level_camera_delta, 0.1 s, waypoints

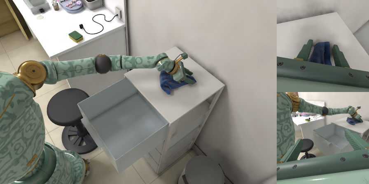R -231 681 140, 7 8 99, 97 -22 -5, 110. L 281 835 719, 81 59 3, 3 0 -100, 52. Camera 1738, 0 80 60, 100 0 0

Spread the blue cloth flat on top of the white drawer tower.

R499500499 L500508500500500501500
